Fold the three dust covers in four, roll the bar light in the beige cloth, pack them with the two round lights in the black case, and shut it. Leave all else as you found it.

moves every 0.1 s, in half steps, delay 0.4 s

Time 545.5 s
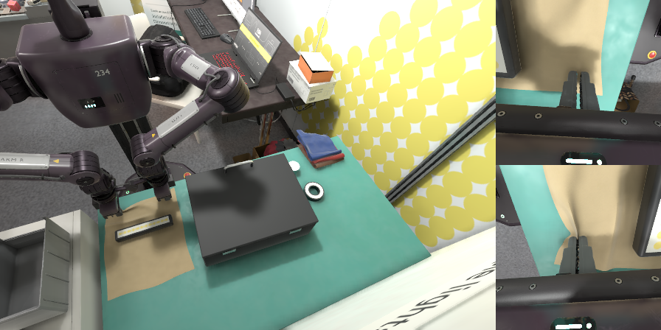C555 R395713343495600498537500407001e339606322 L435712360500600500464500593019e493603383

hold
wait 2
L499502502
L499504502
L499506502
L499506502
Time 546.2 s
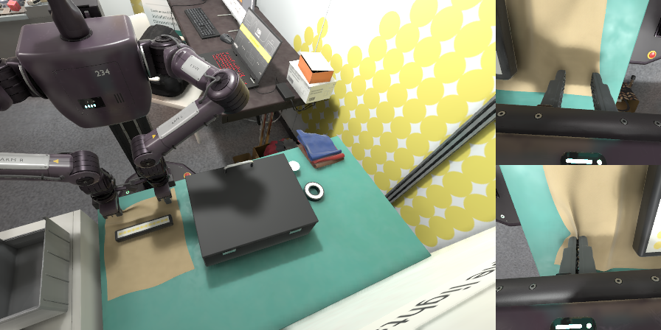C555 R395713343496600498537500407001e339606322 L435713360500600500464500593034e492603383

hold
hold
hold
L499504502500500500495
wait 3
L499506502
hold
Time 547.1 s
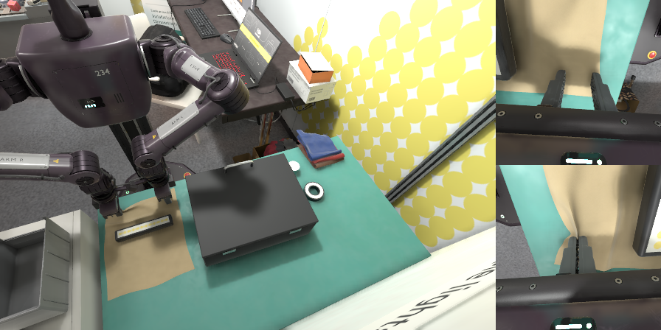C555 R395713343496600498537500407001e339606322 L435713360500600500464500593034e493604383

L499504502500500500496
L500504500
L500506500498500499495
L500506500
L502504501500500500495
